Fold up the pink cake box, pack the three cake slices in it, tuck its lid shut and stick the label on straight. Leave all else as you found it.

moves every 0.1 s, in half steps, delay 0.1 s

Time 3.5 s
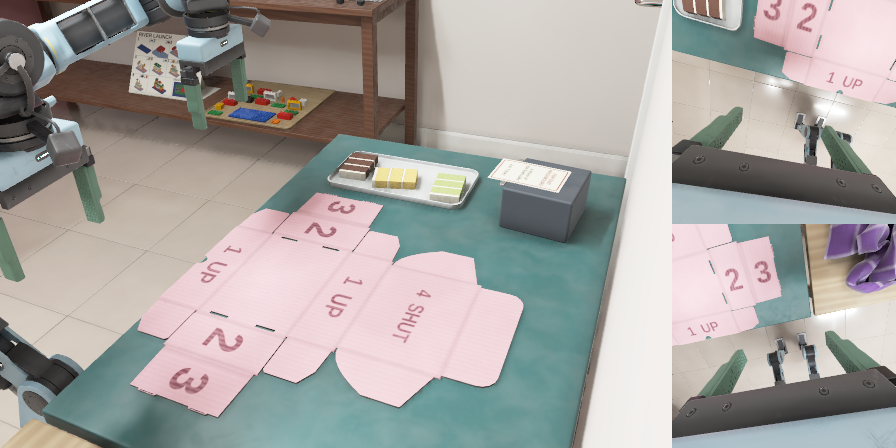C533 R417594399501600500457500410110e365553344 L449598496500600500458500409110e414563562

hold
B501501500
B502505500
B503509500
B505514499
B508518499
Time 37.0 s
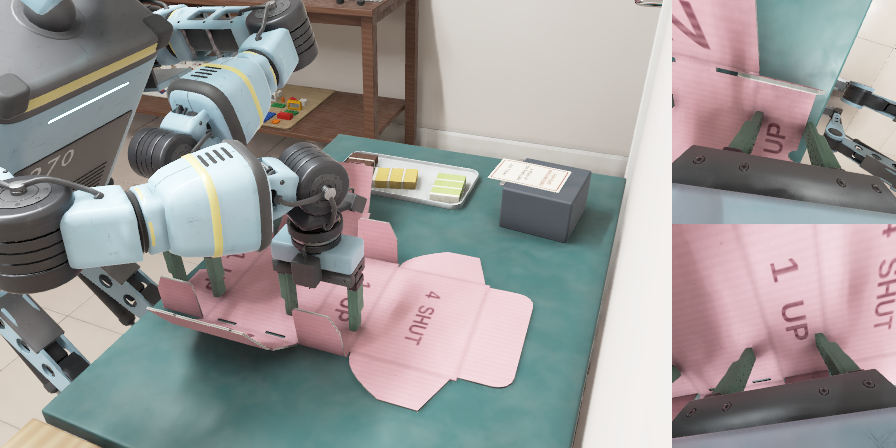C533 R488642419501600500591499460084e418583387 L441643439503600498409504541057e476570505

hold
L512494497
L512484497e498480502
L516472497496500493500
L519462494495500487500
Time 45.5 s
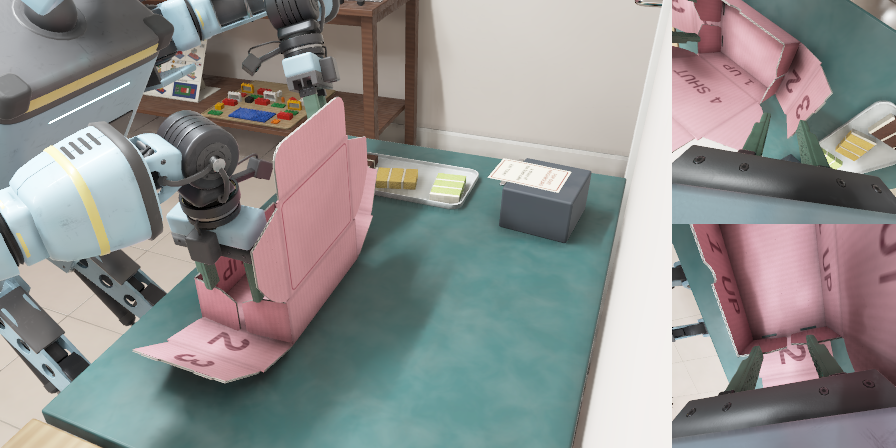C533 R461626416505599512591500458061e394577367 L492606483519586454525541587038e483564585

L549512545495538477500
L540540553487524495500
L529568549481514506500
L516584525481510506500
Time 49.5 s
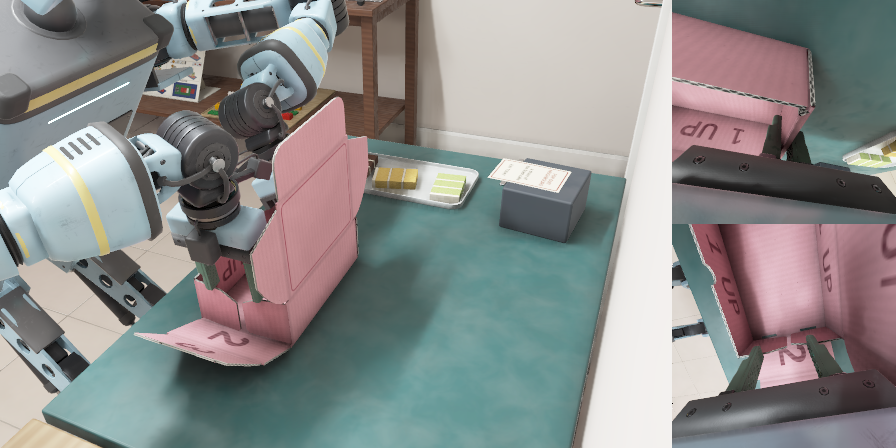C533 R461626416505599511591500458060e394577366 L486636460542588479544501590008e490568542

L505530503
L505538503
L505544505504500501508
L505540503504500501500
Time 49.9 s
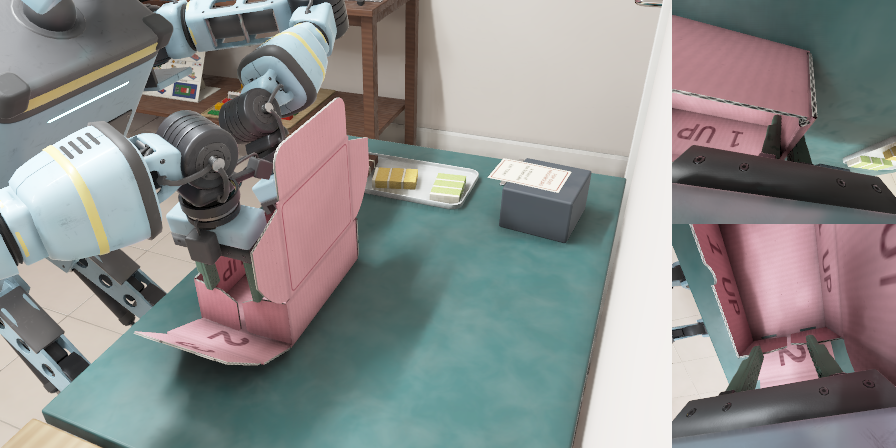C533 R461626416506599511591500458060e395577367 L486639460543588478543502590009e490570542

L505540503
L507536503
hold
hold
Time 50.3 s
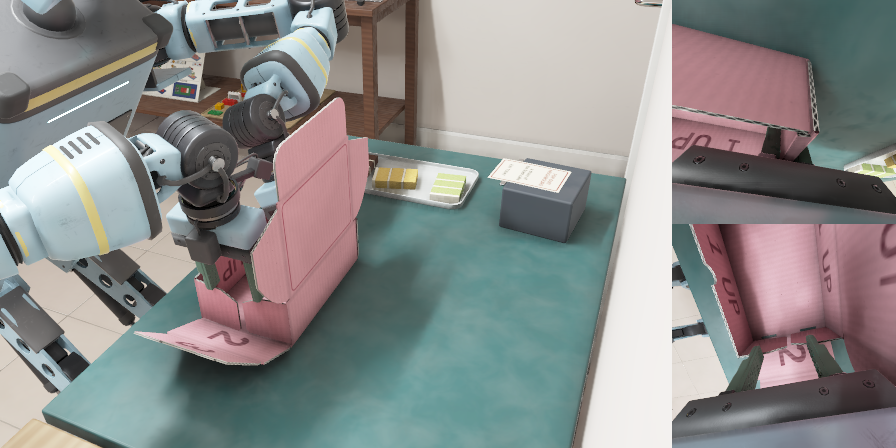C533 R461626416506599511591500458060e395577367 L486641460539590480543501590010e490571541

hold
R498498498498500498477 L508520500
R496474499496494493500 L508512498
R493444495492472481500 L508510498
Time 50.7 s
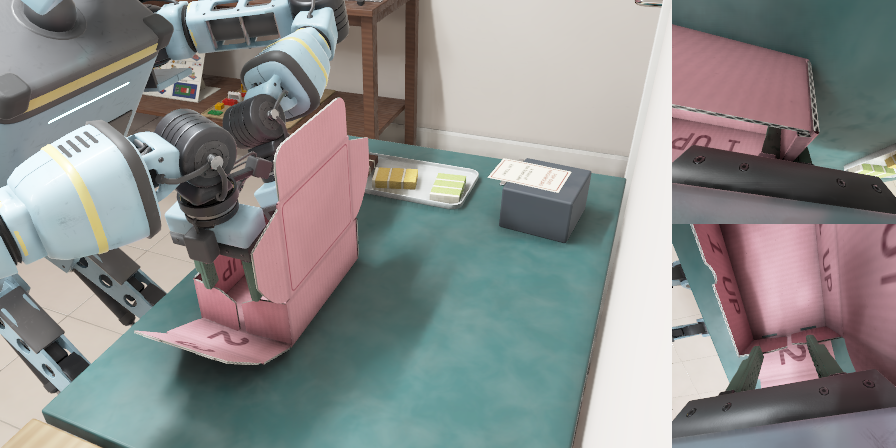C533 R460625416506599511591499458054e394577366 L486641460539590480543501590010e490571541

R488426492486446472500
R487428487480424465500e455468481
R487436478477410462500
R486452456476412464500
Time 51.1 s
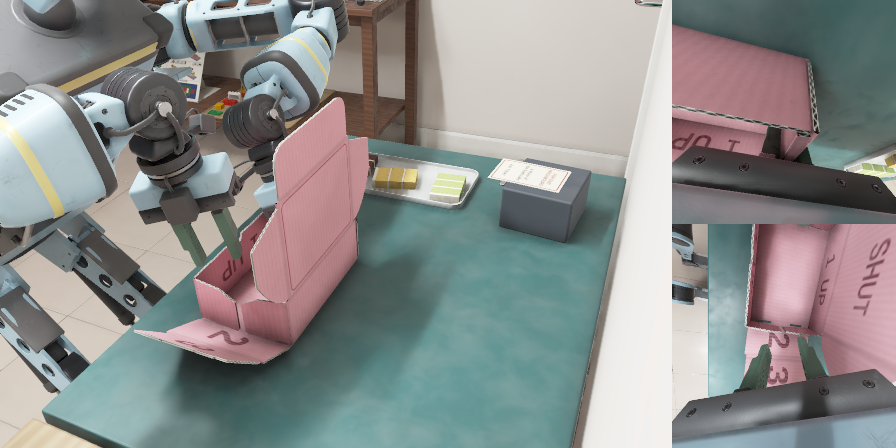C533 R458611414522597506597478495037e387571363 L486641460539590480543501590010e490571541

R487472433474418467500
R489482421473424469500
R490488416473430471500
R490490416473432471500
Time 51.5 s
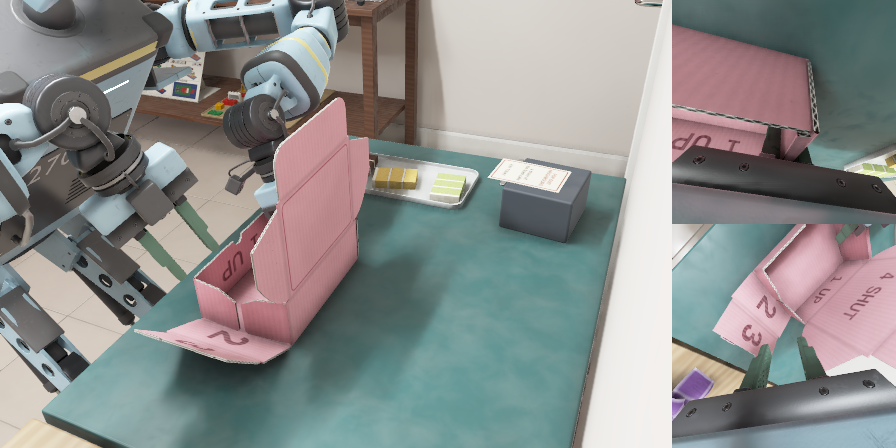C533 R455603401542590507572461557037e369573357 L486641460539590480544501590010e490571541

R491492420476438473500
R491496430478446476500
R486534436492462481500
R478582435510478488500
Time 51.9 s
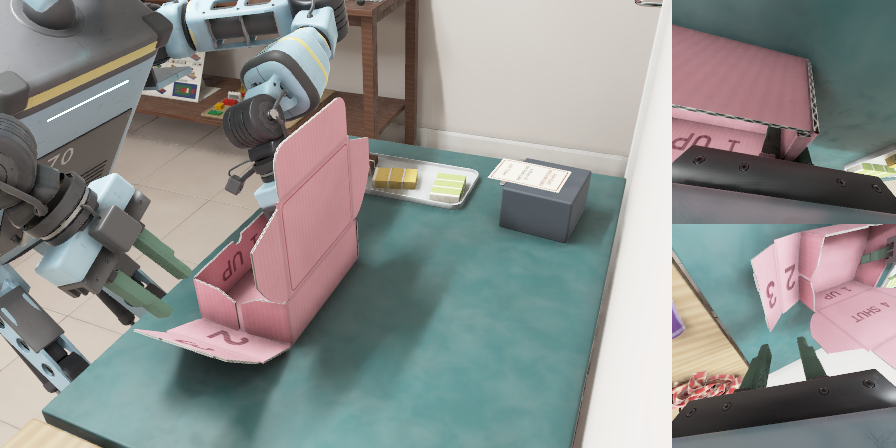C533 R452602383556582515526465590037e351577355 L486641460539590480544501590010e490571541

R481614451518488490500
R491622479517492492500
R514592526513492493500e502518500
R535550568511492494500
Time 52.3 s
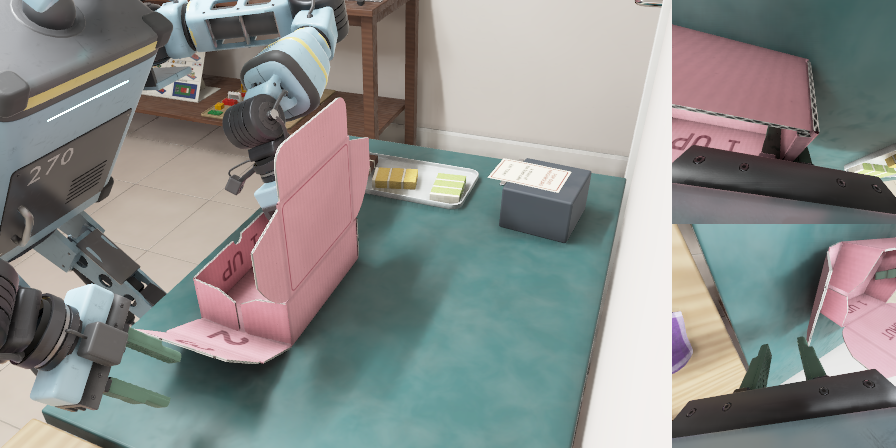C533 R449626375559575530515453587037e339584356 L486641460539590480544501590010e490571541

R547508590509494496500
R545484594511494495500
R544468587513492493500
R540462577517490492500e547502500
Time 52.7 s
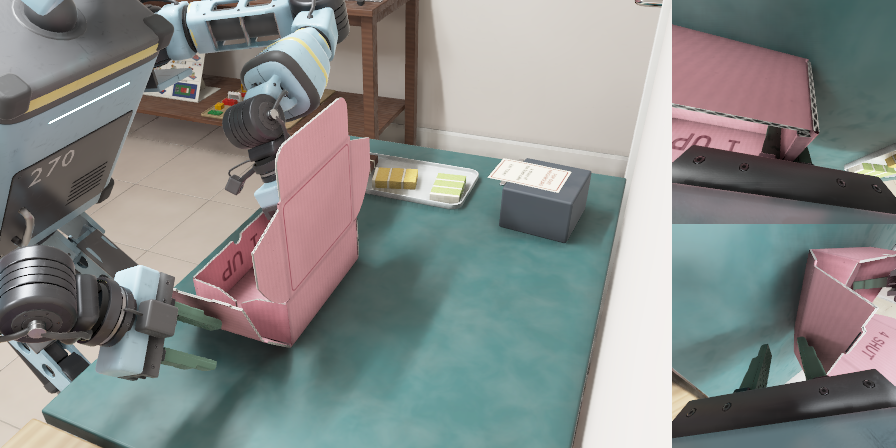C533 R458626394560569540508445583037e349587355 L486641460539590480544501590010e490571541

R539472575513492495500e549502501
R537488574e556502504
R531510565489506506500
R521528549472516514500
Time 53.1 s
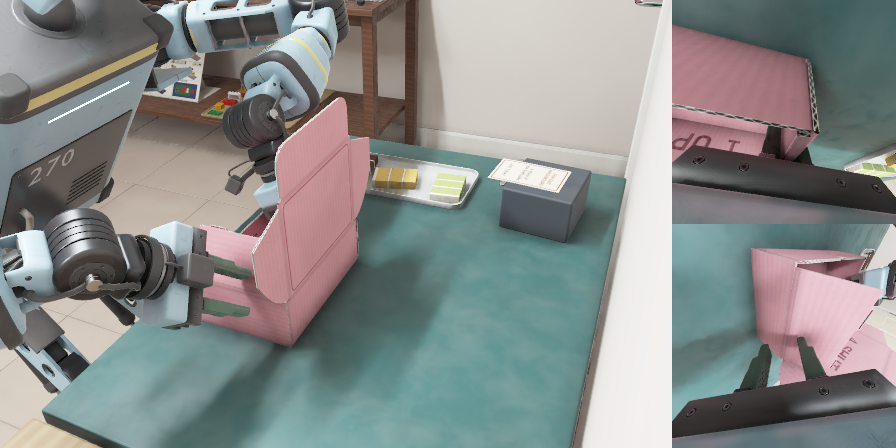C533 R466622410560565546503441580037e360588356 L486641460539590480544501590010e490571541

R513538538454526523500 L506510499
R504548526437536532500e627462536
R500552518436538533500e641458553
R499554513451528527500
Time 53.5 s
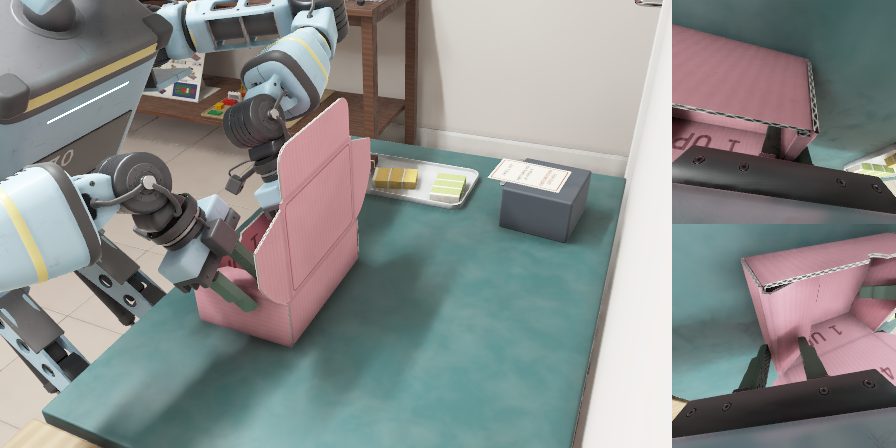C533 R468628416553585503531478592039e380582360 L486641460539590480543501590010e490571542

R500548508469518517500
R499534506488508509500
hold
hold
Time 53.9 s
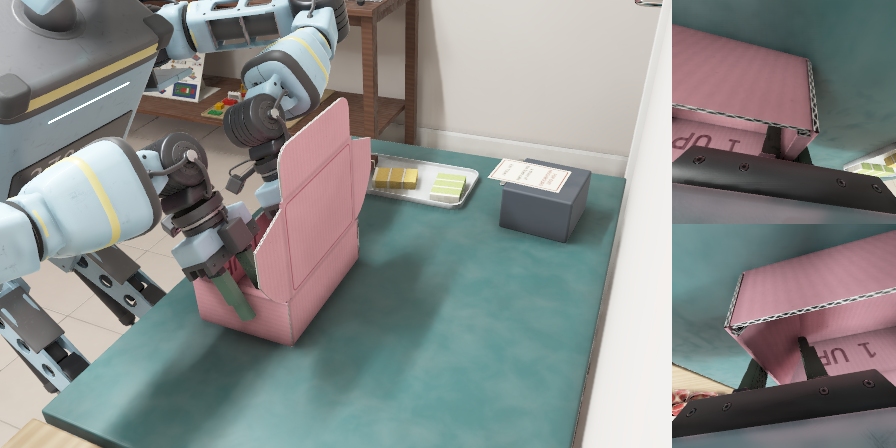C533 R468634417543587478544501590039e397578368 L486641461539590480543501590010e490571542

hold
R497508497502498502490
R493508487502498502490
R493506487502498502490
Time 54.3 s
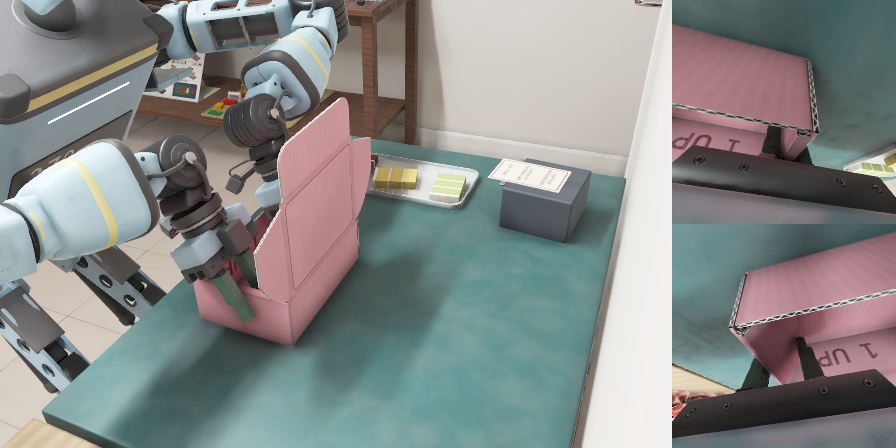C533 R467634416543588478544501590034e397579368 L486641461539590480543501590010e490571542

R493504487500500502490
R496502491500500502490
R498502492500500502490
R501502496502500500492
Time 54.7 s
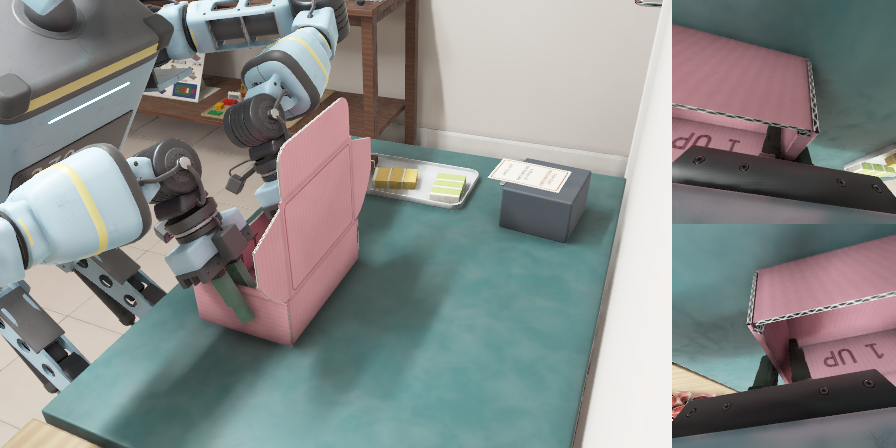C533 R466634414542588479543500590013e394579366 L486641461539590480544501590010e490571542

R502502498500500500494
R502502500500500500495
R502502500500500502495
hold
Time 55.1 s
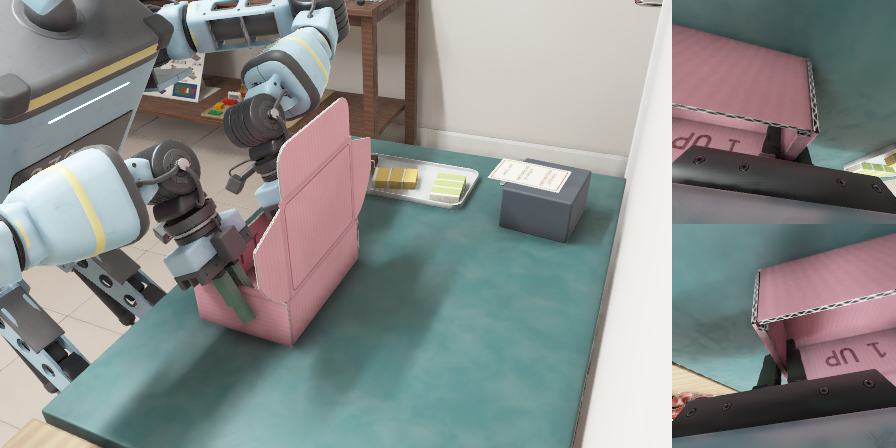C533 R466634413543588479544500590009e393579366 L486641461539590480544501590010e490571542

hold
hold
hold
R502516502500498500508
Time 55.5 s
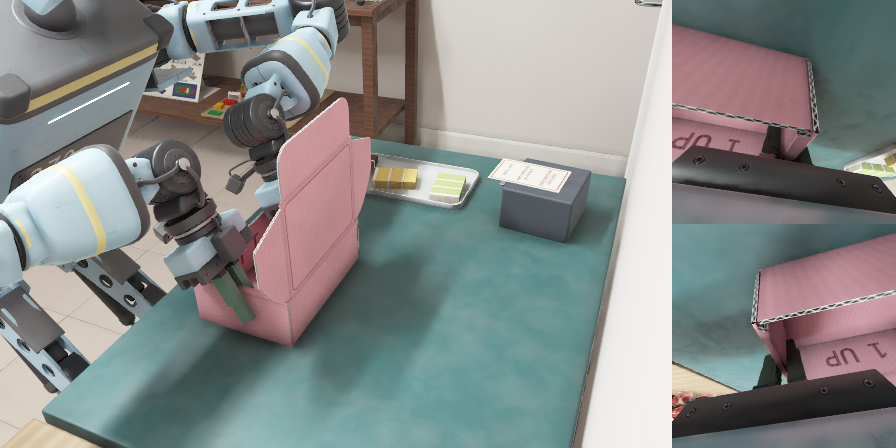C533 R466634413542588479544500590008e394579366 L486641461539590480544501590010e490571542

R502530502
R500542500502498502508
R500548502503498503500
R500540502501500504508
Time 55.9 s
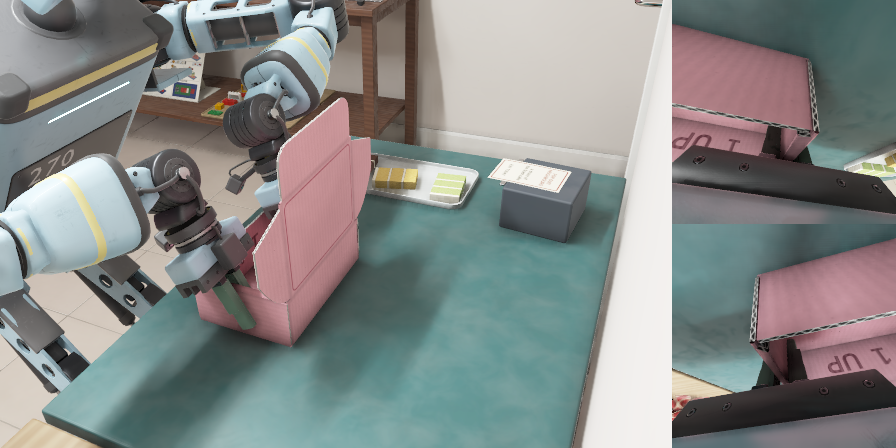C533 R466638413543588479544500590010e393581366 L486641461539590480544501590010e490571542

R502538502
hold
hold
R504528499499498494500
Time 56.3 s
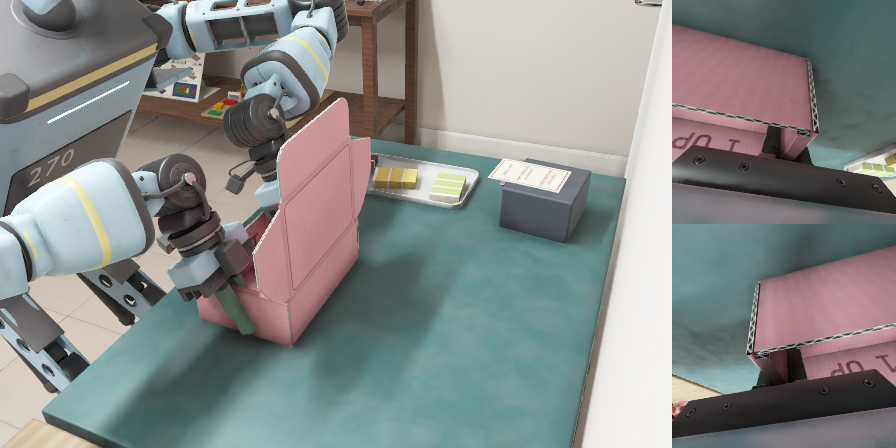C533 R465639413540589480544500590010e394582366 L486641461539590480544501590010e490571542

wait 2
R504528499499498494526 L505510497499500494540
L505510497499500494540
L505510497499500494540
L505510497501498494540
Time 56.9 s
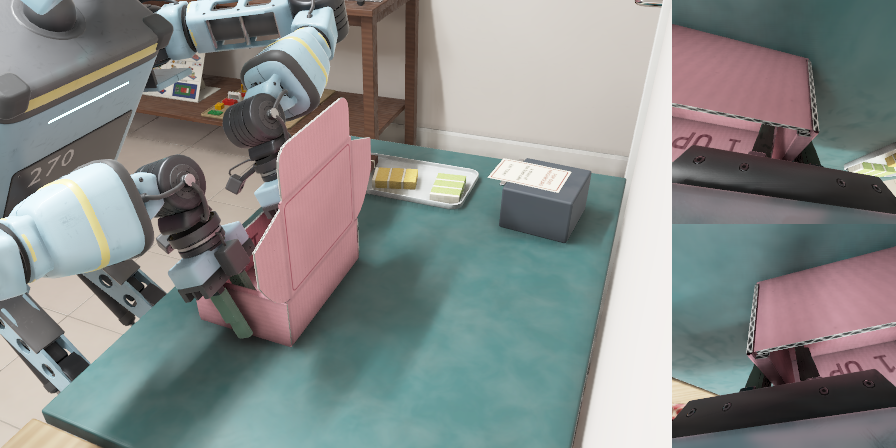C533 R465640414540590482543499590035e394582366 L486641460539590479544501590031e490571542

L506510499501498494540
L505512497499498494540
L503512497499498494528
L503512497
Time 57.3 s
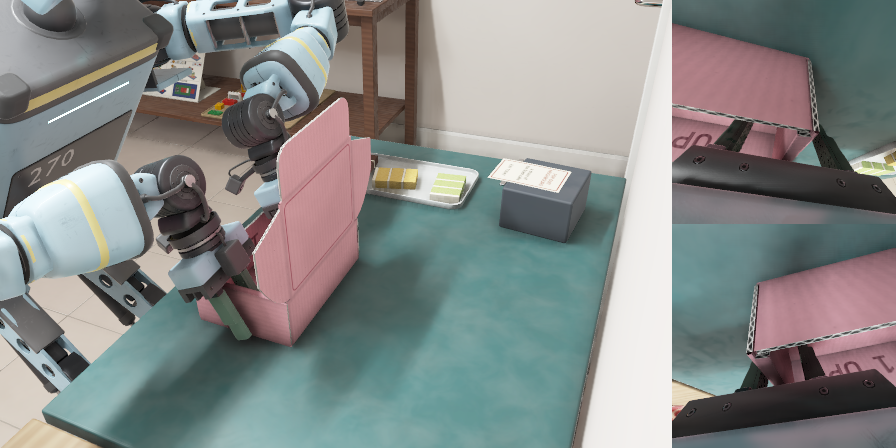C533 R465640414540590483543498590036e394582366 L486640460540589480544501590078e490571541

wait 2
R503524495 L504508499
R503520495 L502502500
R499508496 L497486503
R494488499 L487462507e497470503
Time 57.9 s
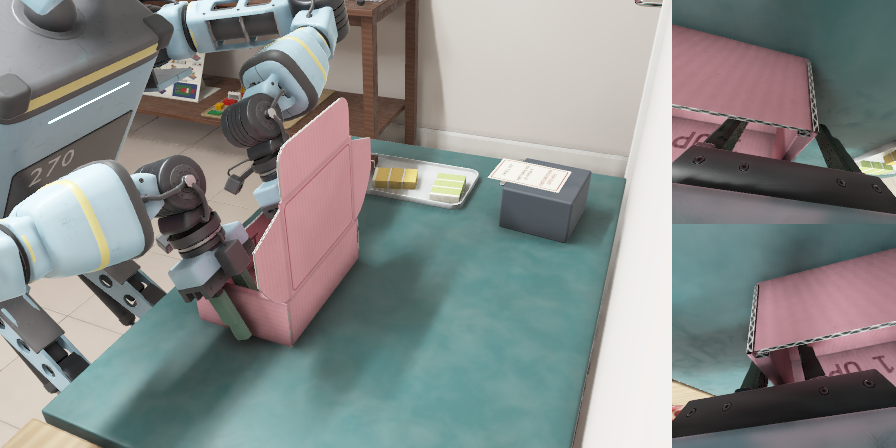C533 R465640414540590483543499590036e394582366 L486640461541589480544500590092e490571541

R486464501e496496499 L478436513498496500500e494456511
R482440504497502495500e491466496 L471414519497488505500e492448518
R477426505502508498500e491452498 L475414526493472514500
R471414506508518500500e487450497 L487428534486454521500
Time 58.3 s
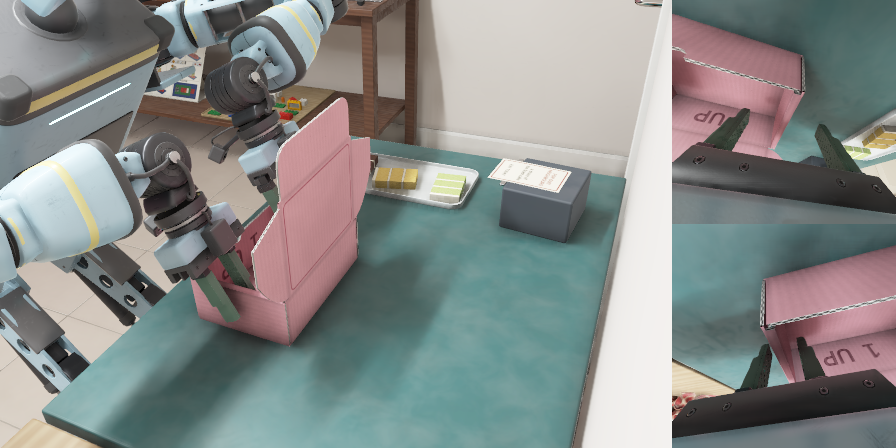C533 R462630415542589480544499590036e392579365 L481625464540589481537503593092e489563544

R467424497517532504500 L505452540484438528500
R471438480526548507500 L520472545482426531500
R476456464531560510500 L536488550484422530500
R481468453531568510500 L547496555488420529500
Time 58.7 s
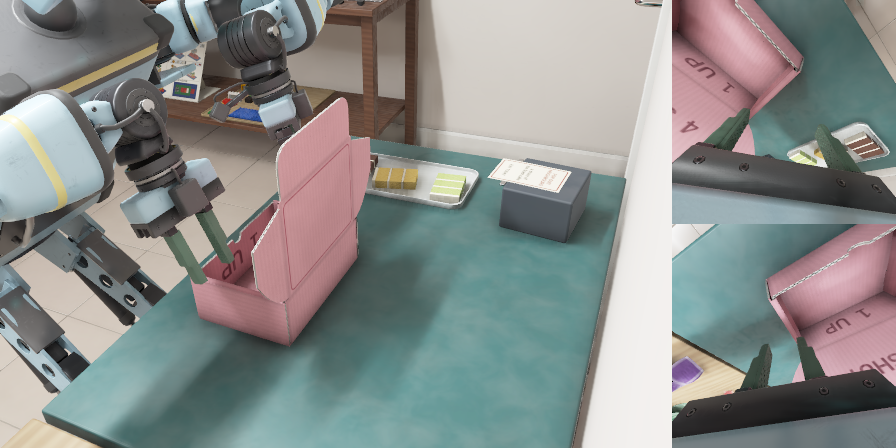C533 R455615413534593484568488572036e388570364 L483615474528595487487518598092e489559553

R486474444529572512500 L557504563490418529500e497516560
R486474438527572512500 L567510569493418526500e495516559
R488472435523574513500 L576520573497418525500e494520555
R489470433522574516500 L580530576499418523500e493524551
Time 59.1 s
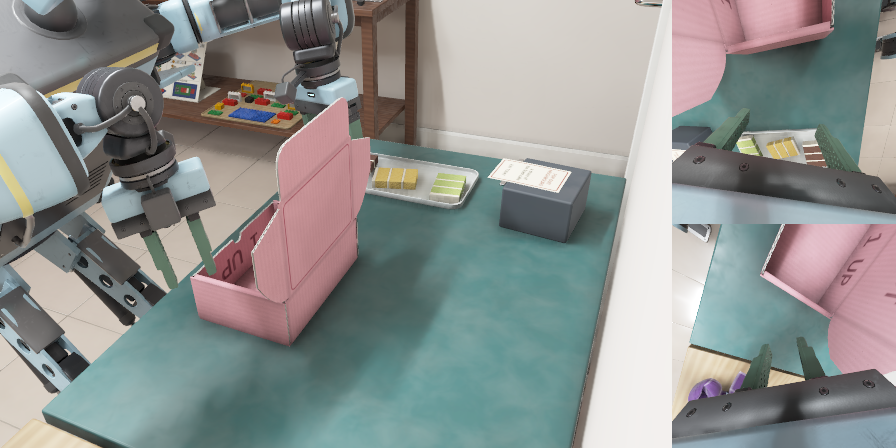C533 R452609402520597490594484530036e381570361 L495616486515599493435515574092e488563567

R491466430518572517500e487482499 L585538579502428518500e491522545
R491462430514570517500e490478500 L586546581503442514500
R491460439509558514500 L575544571502460510500
R492464455506536509500 L559538555501480506500
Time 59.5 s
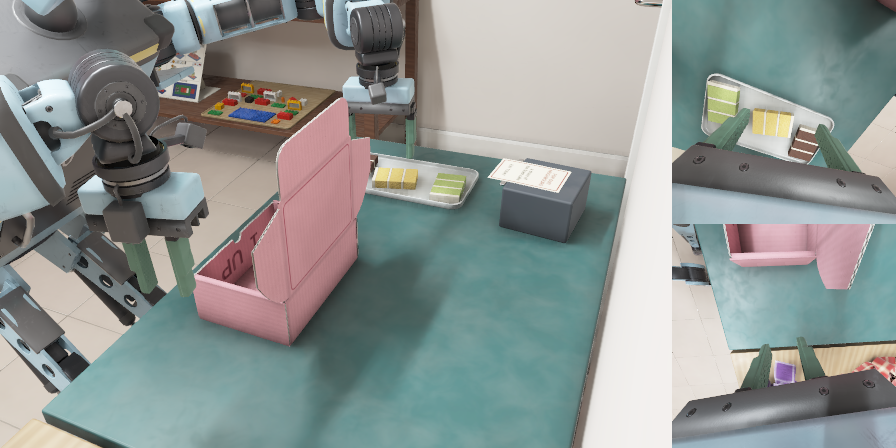C533 R449600385503600499595496468036e378566360 L515625505501600499403501525092e487568576

R495474470503518503500 L538524535
R499490486 L515510513502500498500
L502502502502500498500
hold
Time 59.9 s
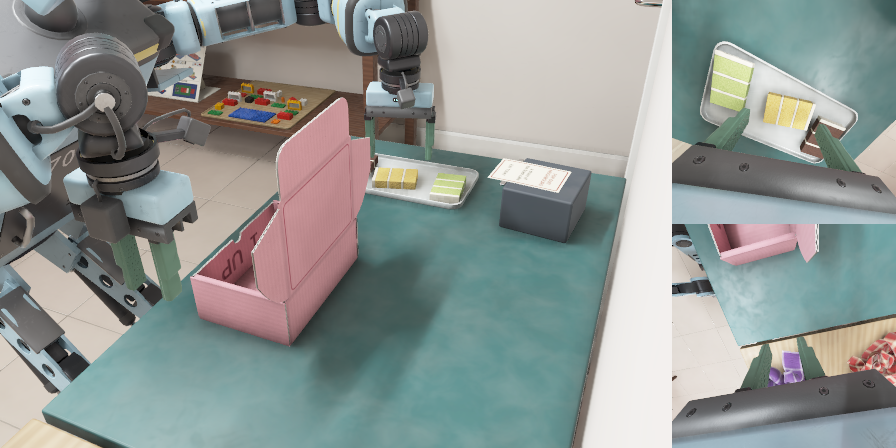C533 R448596380500600501590500456036e377564360 L522630511499600500402499520092e486572579

hold
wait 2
L498498498
hold
hold
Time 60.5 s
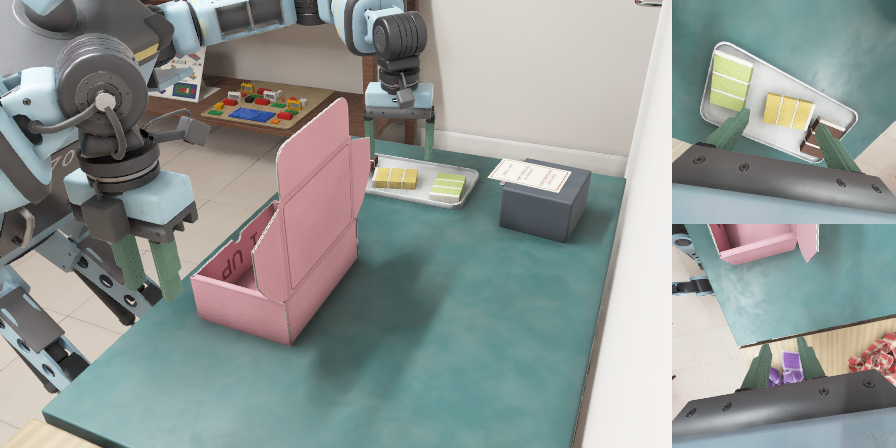C533 R448596380501600500590500457036e377564360 L522630511500600500402500520092e486572579

hold
L490500508500480500497
L479500517500456500500
L471500525498434500500
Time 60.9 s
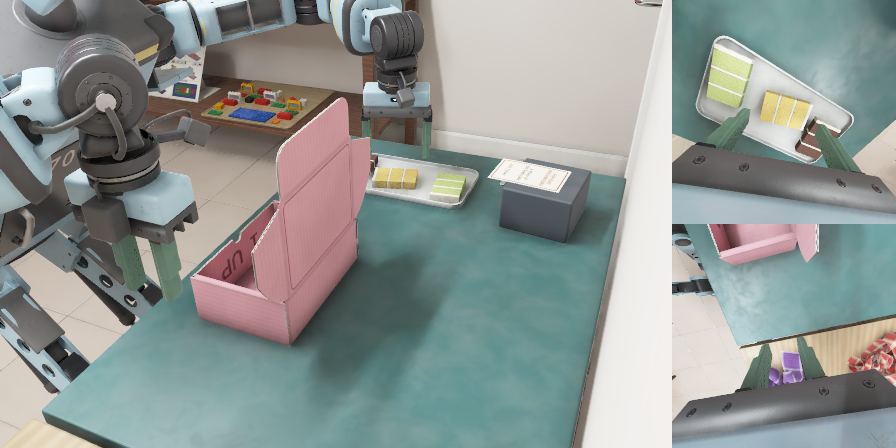C533 R448596380500600500590500457036e377564360 L520629512500600500400500509089e486572580

L463502529498420500500e484494538
L460502531500412500500
L460500531500410500500
L460502533500410502500
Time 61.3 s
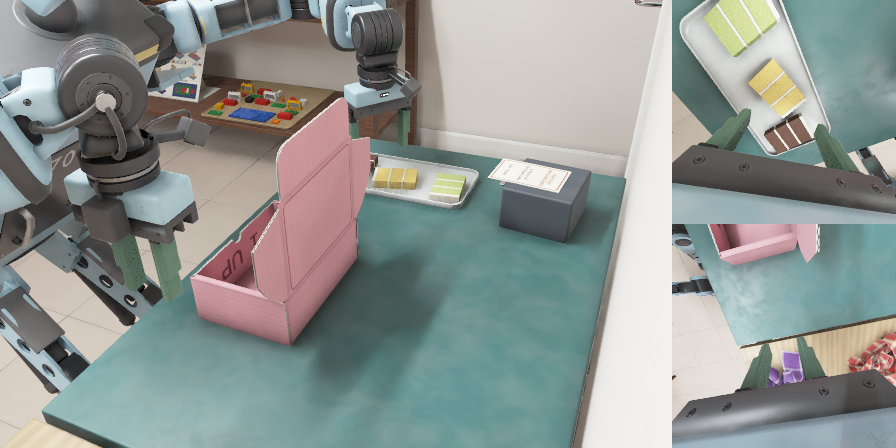C533 R448596380500600500590500457036e377565360 L513629518500600500409500458089e482571589

L462502531500414502500
L469500525500426500500e484498530
L477500517500446500500e484496522
L488500509500472500500
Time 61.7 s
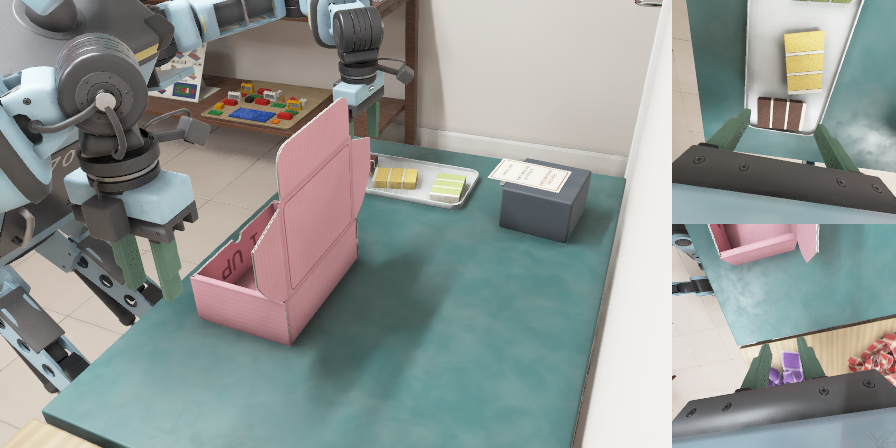C533 R448596380501600500590500457036e377564360 L505630524500600500452500413089e478572597

hold
hold
L500500500500500502500
hold
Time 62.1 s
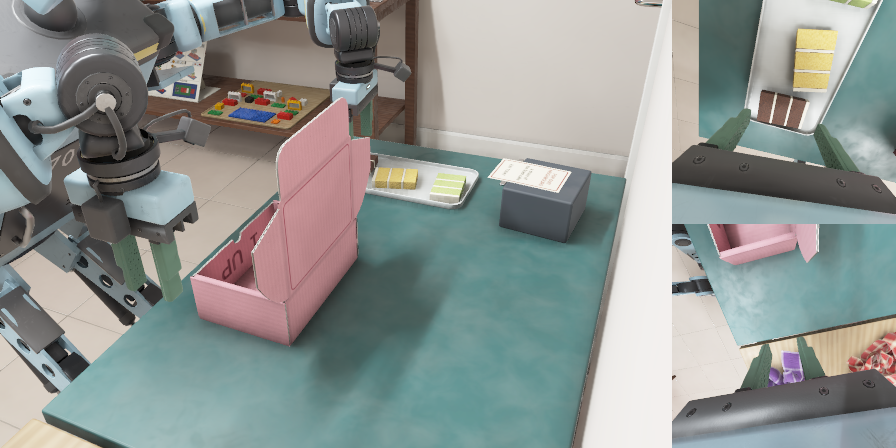C533 R448596380501600500590500457036e377564360 L504629526500600500463500407089e477572598

hold
L500516502
L501532504
L501544504500498500500
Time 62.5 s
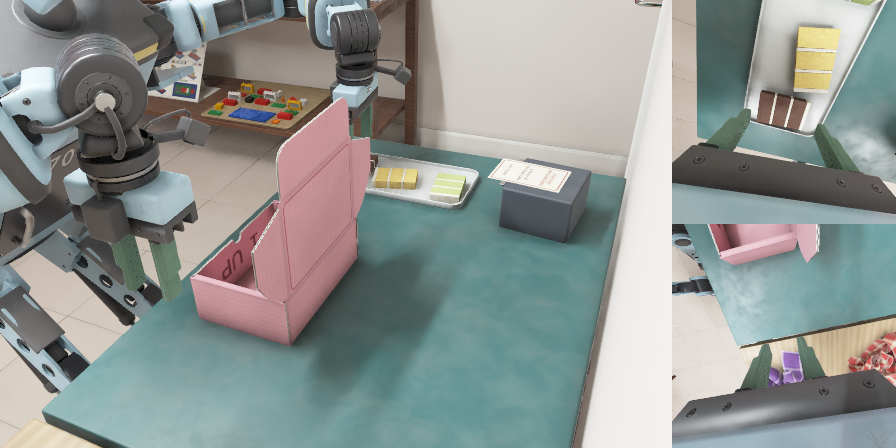C533 R448596380501600500590500457036e377564360 L504631526500600500463500407089e477573598

L500548502
L500538502
L500524500
L500512500
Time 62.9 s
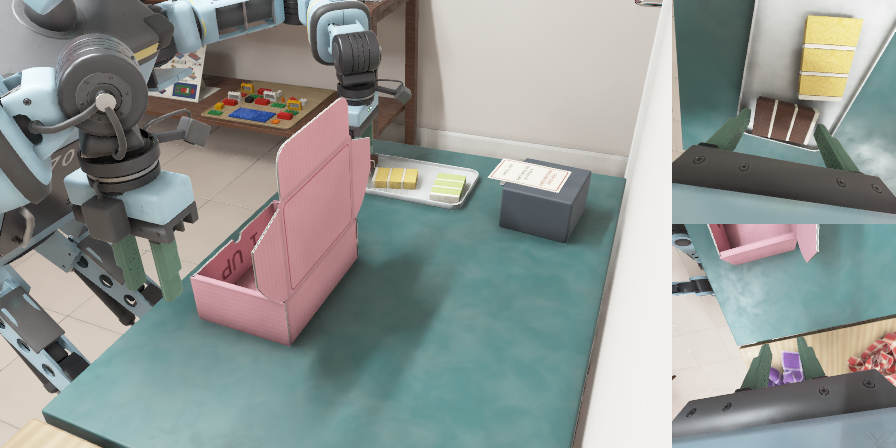C533 R448596380501600500590500457036e377564360 L504640526499600500464500407089e477576598

hold
hold
hold
L500498500500500500480
hold
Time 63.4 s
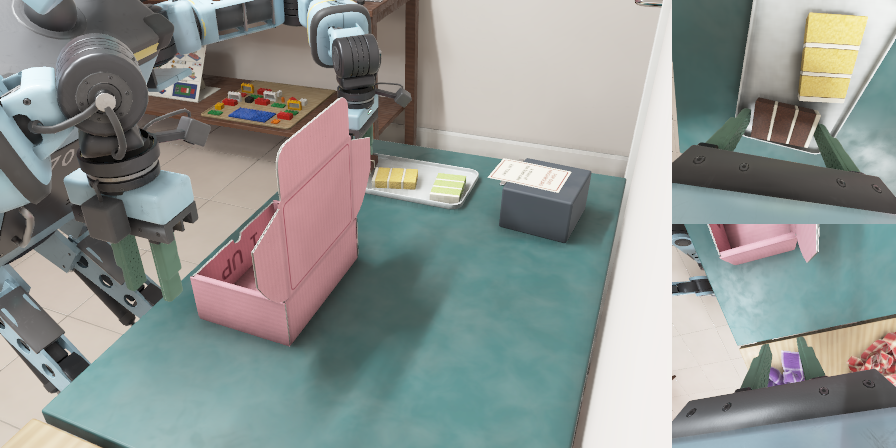C533 R448596380501600500590500457036e377564360 L504642526499600500464500407089e477577598

L500500500
hold
hold
hold
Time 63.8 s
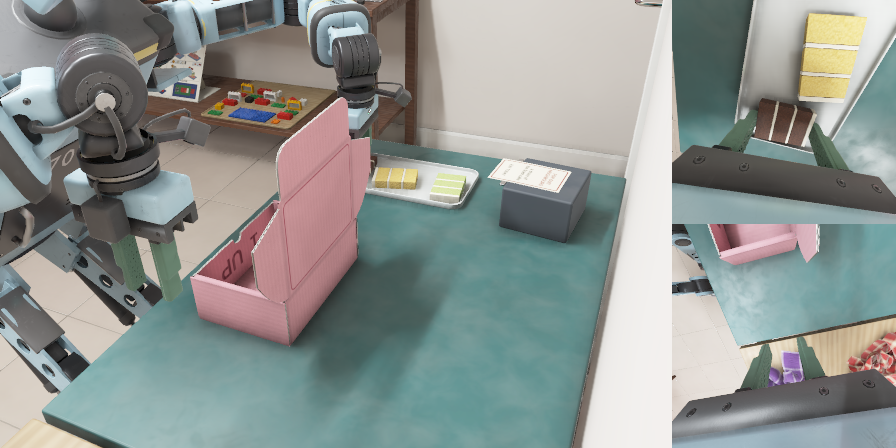C533 R448596380501600500590500457036e377564360 L504641526500600500464500407070e477577598

hold
L497488497500502500500
L495474489500508500500
L486454466500528500500e512476481
L477440442500550500500e522468460
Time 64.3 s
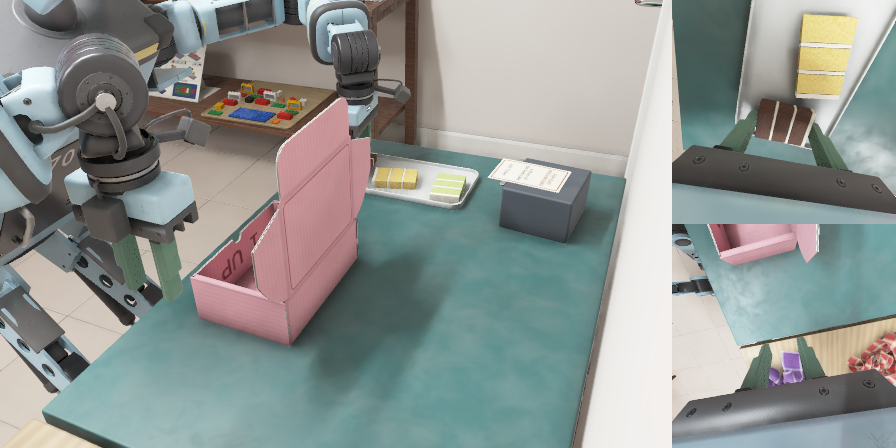C533 R448596380500600500590500457036e377564360 L504640526499600500463500407069e477576597

L468440419500566500500e532470440
L461448406500574500500e534472423
L457460399500576500500e534476413
L458468393500574500500e530476405
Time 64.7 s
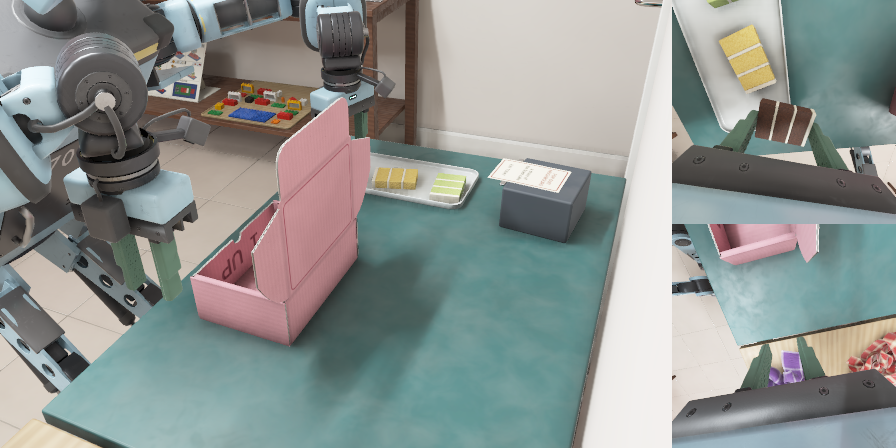C533 R448596380501600500590500457036e377564360 L497626509500600500424500435069e484569585

L457474389500570500500e526478394
L455478389500566500500e519482389
L455484389500564500500e511490385
L457488387500562500500e504494387
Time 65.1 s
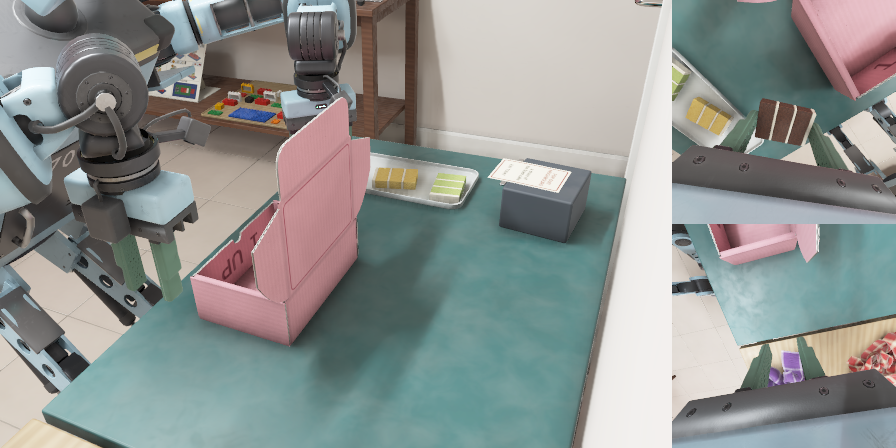C533 R448596380500600500590500457036e377564360 L487620485500600500401500484069e489564562

L457492387500562500500e495498386
L457492387498558500500e486494388
L457496387500544500500
L457498387500530498500
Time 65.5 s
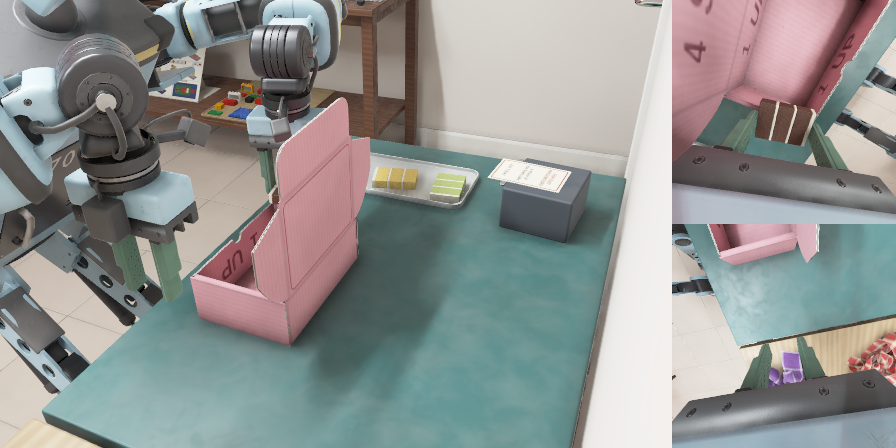C533 R448596380500600500590500457036e377564360 L477618460499600500405499530069e488563536

L457500387
L462502392498504498500e452504396
L470504410e453498418
L478504437
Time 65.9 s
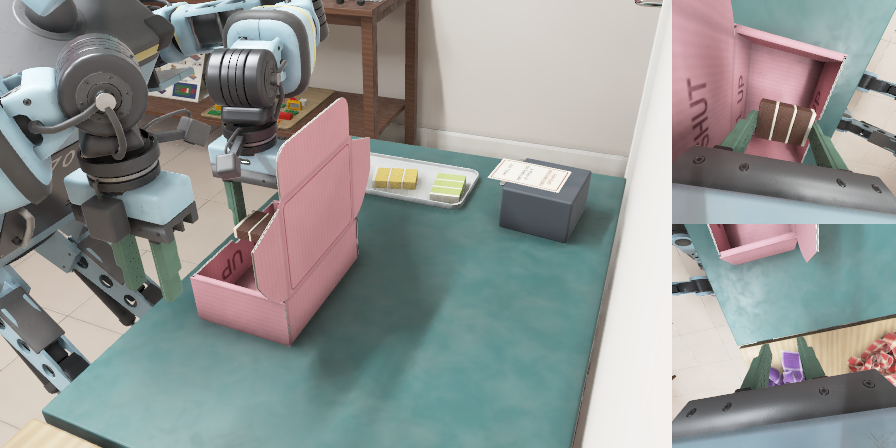C533 R448596380500600500590500457036e377564360 L467618435500600500410499544069e479564511

L491502467
hold
hold
hold
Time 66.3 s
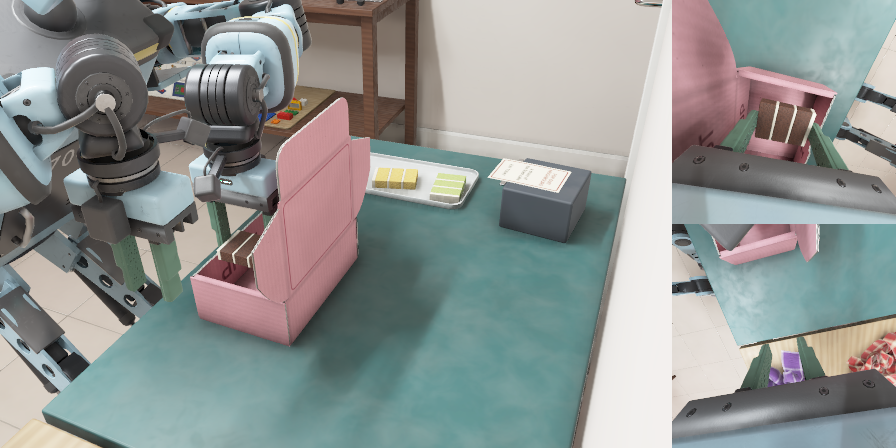C533 R448596380500600500590500457036e377564360 L464619426500600500410500544069e474564503

hold
hold
hold
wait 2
L498524498
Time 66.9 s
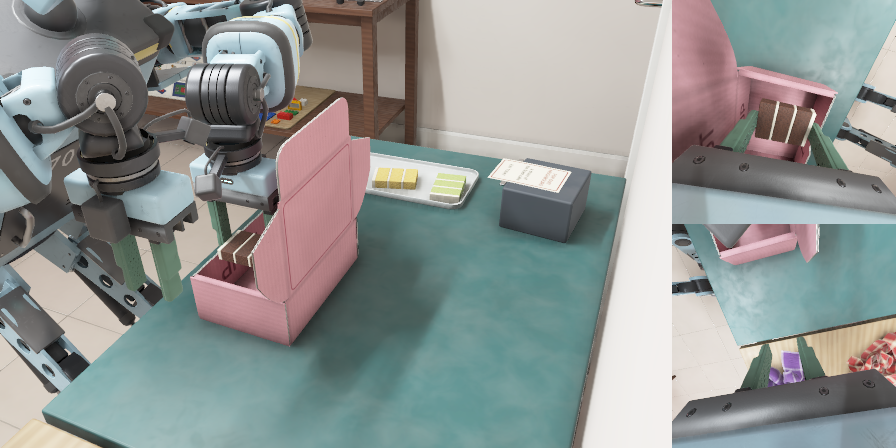C533 R448596380501600500590500457036e377564360 L464619427500600500410500543069e474564503

L497552497
R500500500 L498582498
L500596500e503544493
L500576500e501534494
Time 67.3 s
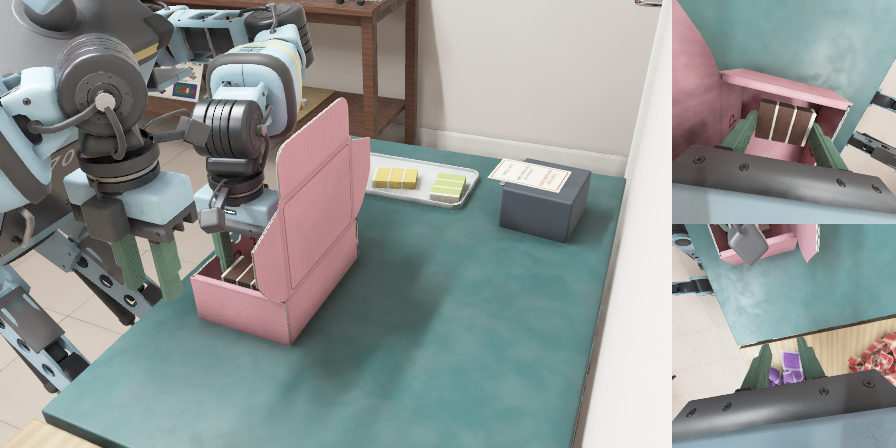C533 R448596380501600500590500457036e377564360 L463632426500600500410500543069e475570503

L500546500
L500520500
L500504500
hold
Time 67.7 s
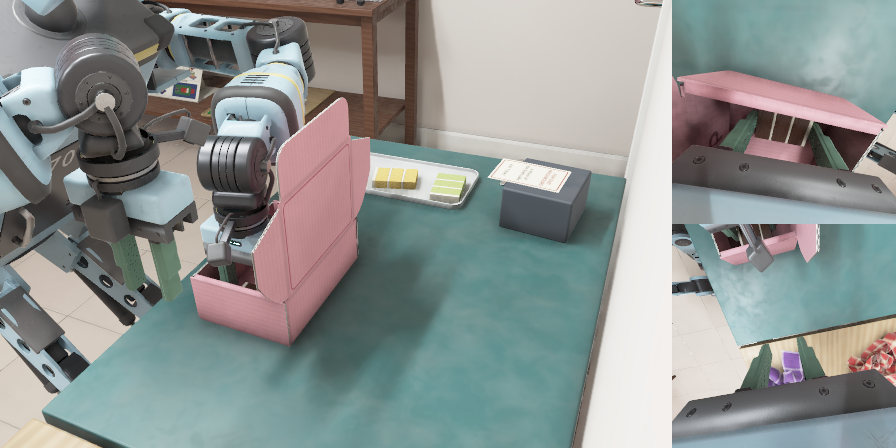C533 R448596380501600500590500457036e377564360 L463641426500600500410500543069e475576502

hold
L500500500500500500519
hold
hold
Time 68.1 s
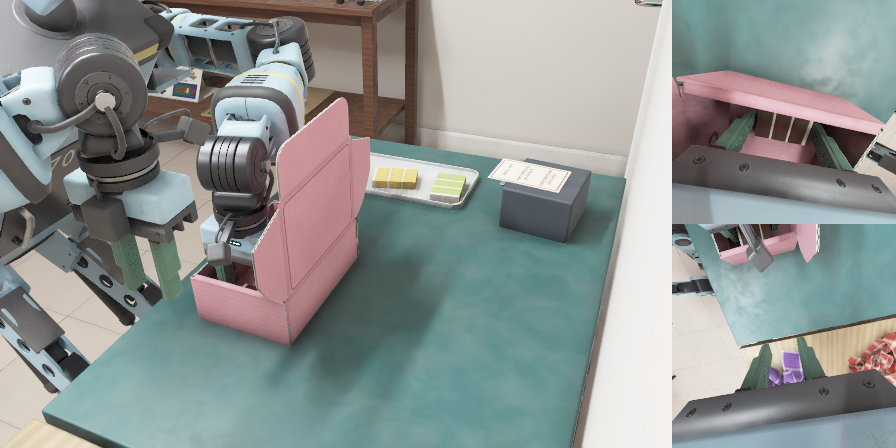C533 R448596380501600500590500457036e377564360 L463641426500600500410500543085e475576502

hold
L500498500
L500494500
L500486500
L500456500
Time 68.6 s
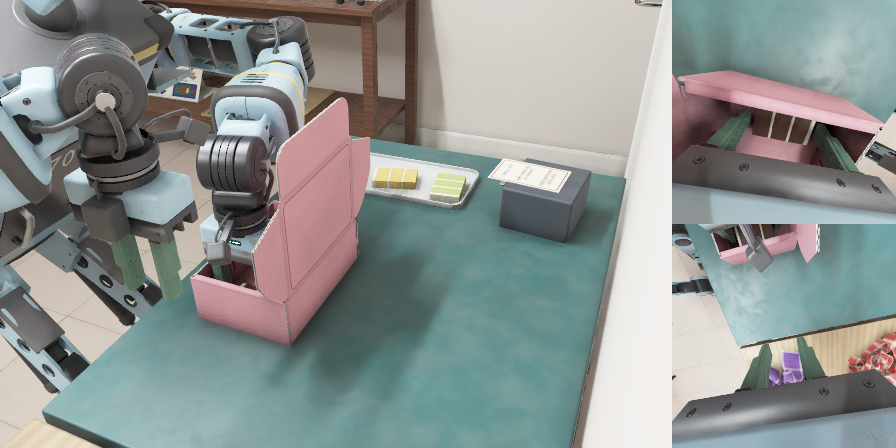C533 R448596380501600500590500457036e377564360 L463641426500600500410500543088e475576502

L500424502
L503410514
Re500500500 L507414533e513448530
L519442569e533460564
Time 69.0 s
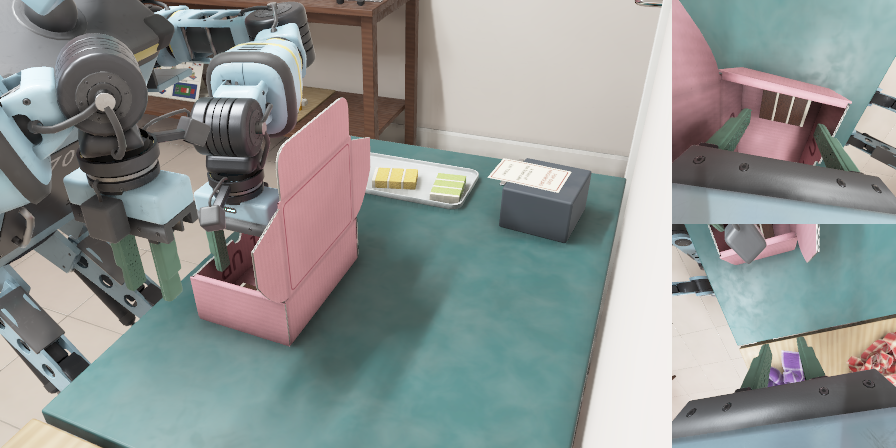C533 R448596380501600500590500457036e377564360 L464627427500600500410500543088e476569504

L531474602e550482596
L538494618502498502500e549494610
L541498622e542498616
L545500621e533504622
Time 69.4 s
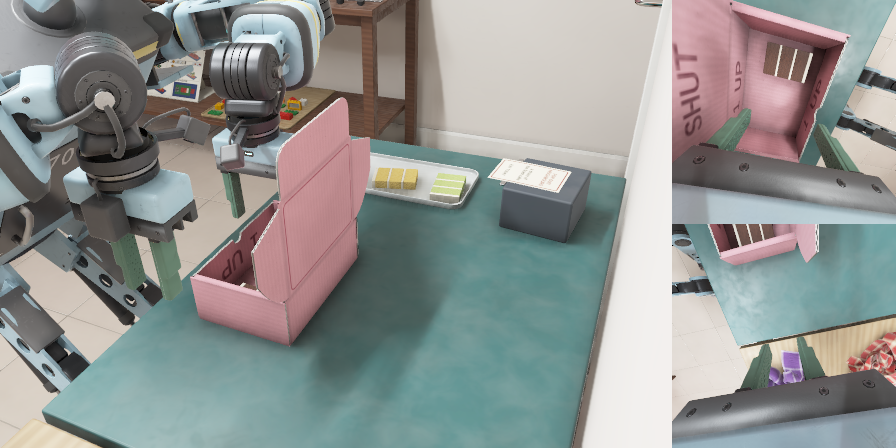C533 R448596380501600500590499457036e377564360 L470618447500600500410501543088e484563523

L551498618500500502500e523504622
L555504617500496502500e513506622
L560502612500492502500
L567506608500490502500
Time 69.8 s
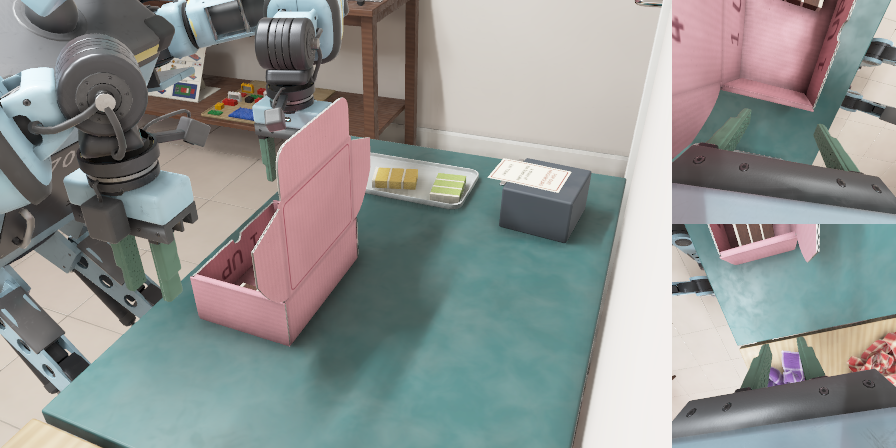C533 R448596380500600500590500457036e377565360 L479618470500600500409500542088e490564550

L574508604502490500500
L581512597502488500500e484512587
L585516590500486500500e483512573
L591526580500482500500e485518554
